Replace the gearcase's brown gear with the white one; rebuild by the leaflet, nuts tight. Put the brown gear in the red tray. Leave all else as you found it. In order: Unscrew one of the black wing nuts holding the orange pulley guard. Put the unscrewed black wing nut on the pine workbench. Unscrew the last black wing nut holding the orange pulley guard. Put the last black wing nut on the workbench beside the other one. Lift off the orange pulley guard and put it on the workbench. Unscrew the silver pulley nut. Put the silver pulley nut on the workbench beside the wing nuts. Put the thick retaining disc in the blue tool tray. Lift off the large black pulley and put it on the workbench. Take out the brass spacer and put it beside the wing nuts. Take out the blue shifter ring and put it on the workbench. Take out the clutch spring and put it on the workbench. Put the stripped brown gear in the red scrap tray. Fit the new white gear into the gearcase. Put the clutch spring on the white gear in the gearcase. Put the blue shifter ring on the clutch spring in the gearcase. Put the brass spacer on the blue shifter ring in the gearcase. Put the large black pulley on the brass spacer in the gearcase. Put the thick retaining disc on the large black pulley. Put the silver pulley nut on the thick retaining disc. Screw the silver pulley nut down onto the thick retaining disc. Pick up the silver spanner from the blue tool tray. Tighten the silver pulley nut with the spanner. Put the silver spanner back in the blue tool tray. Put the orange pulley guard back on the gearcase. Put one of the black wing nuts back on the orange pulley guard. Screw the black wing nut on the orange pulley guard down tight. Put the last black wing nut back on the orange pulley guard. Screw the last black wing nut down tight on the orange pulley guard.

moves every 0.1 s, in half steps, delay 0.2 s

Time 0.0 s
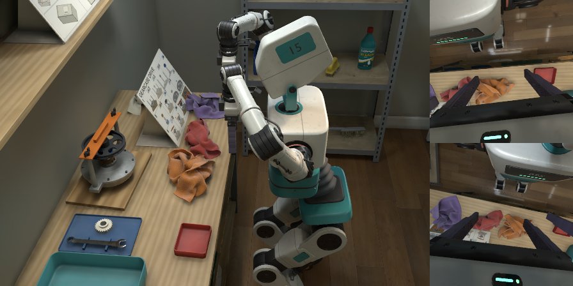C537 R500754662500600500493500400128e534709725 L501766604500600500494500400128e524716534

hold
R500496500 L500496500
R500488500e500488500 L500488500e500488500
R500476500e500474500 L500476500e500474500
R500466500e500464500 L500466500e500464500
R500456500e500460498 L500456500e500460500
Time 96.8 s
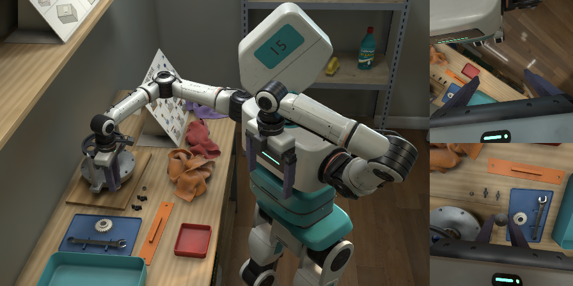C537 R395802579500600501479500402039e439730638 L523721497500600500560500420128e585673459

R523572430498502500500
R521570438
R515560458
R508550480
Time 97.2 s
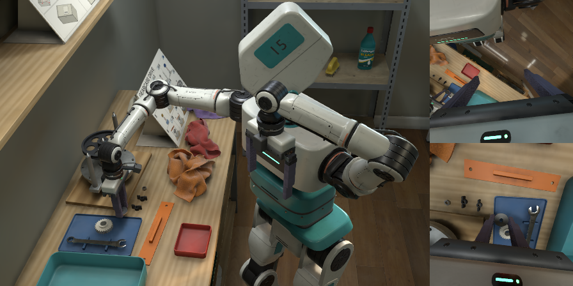C537 R401818563500600500478500402039e435734626 L523722496500600500560500420128e585672459

R502538494
R500526500
R500514500
hold
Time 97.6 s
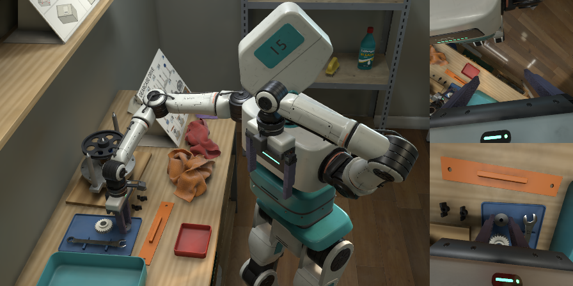C537 R402828559500600500478500402039e434738623 L523721497500600500560500420128e585672459

hold
hold
R500500500
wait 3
R500500500500500500515
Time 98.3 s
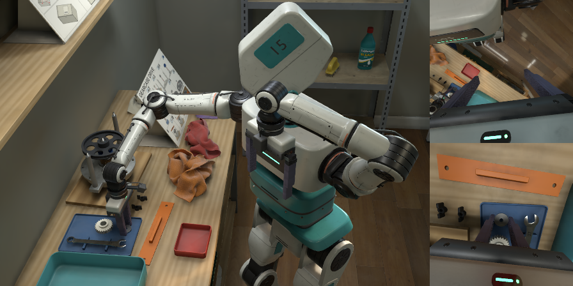C537 R402829559500600500478500402039e434738623 L523722496500600500560500420128e585672459

hold
hold
hold
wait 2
R500492500
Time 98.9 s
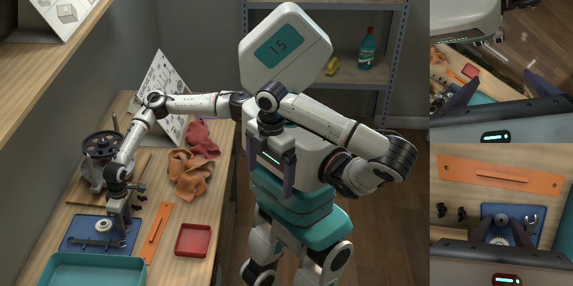C537 R402829559500600500478500402054e434738623 L523721496500600500560500420128e585672459

R500472502
R498450508500500500504
R491434526
R485430546
R479426560
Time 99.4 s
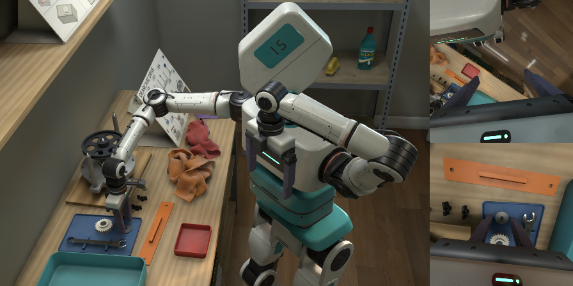C537 R402821560499600500478499402054e435735627 L523722496500600500560500420128e585672459

R475424566
R475422570
R475422570e521474542
R475424568
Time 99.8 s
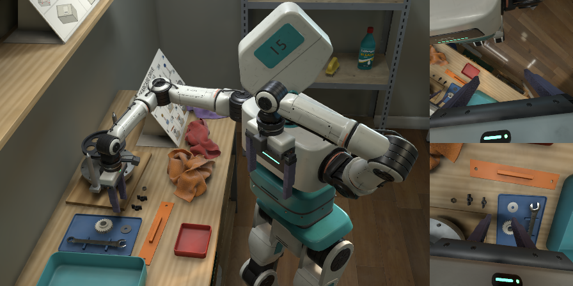C537 R397805574499600499478499402058e439730638 L523722497500600500560500420128e585672459

R475426568
R475428568
R473438571
R472458579
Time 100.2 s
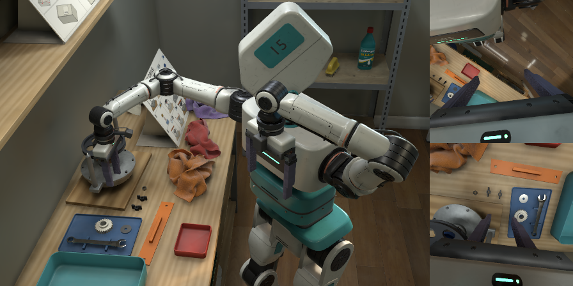C537 R392788589500600499478499402058e443726646 L523722496500600500560500420128e585672459

R468472587
R466476593
R466478595
R466482597
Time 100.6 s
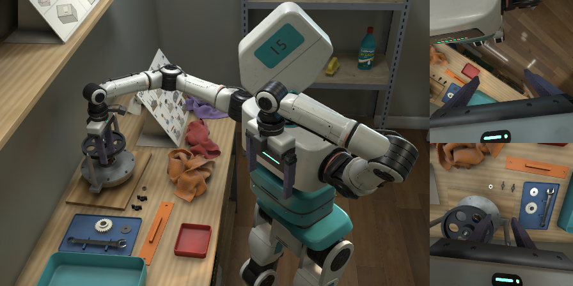C537 R385778607500600499478499402058e446726650 L523722497500600500560500420128e585672459

R470486587
R477492566
R485496540
R492498518
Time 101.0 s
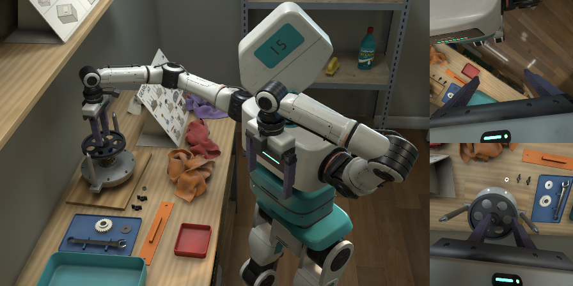C537 R378775627500600499478499402058e447725651 L523721497500600500560500420128e585672459

hold
hold
hold
hold
